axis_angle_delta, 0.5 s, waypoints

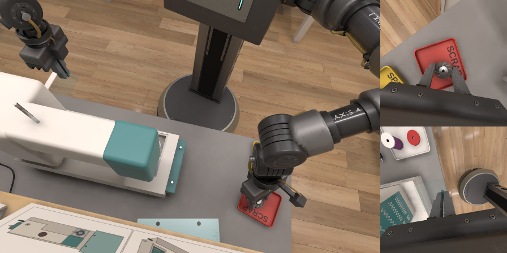R 509 -294 143, 0 0 -100, -97 -23 0, 5. L 558 361 23, 20 29 -94, 82 -58 0, 40. Camera 731 165 657, -42 -12 -90, -43 90 8

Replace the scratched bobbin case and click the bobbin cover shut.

right position: 0.0 0.0 0.0; rotation: 0.04 -0.30 -0.95 0.5; gripper: 0.0
left position: 0.0 0.1 -0.1; rotation: -0.10 -0.99 0.08 0.2; gripper: 5.5
